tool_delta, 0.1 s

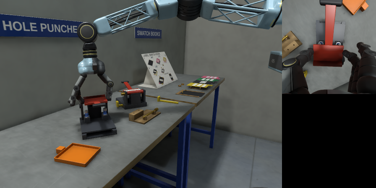R -207 243 825, 6 99 -12, -94 2 -34, 92, tips 0 -61 176, 30 95 176, 0 54 178, -30 103 173. Base. Camera 378, 0 26 96, 100 1 0

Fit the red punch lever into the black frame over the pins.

R499500503499500499485t500533496i500500500m500454490r500505496 B500500500
